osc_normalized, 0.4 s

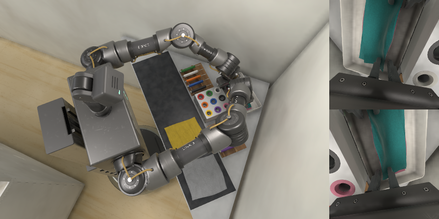R 661 -78 852, 17 0 -99, 99 0 17, 20. L 661 56 851, 17 0 -99, -99 0 -17, 20. Base. Camera 188 -352 1969, 8 35 -93, 93 -37 -6

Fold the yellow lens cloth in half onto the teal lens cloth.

[0.001, 0.001, 0.117, -0.001, -0.018, 0.001, 0.64, 0.001, -0.001, 0.117, -0.002, -0.018, -0.001, 0.64, 0.000, 0.000, 0.000]
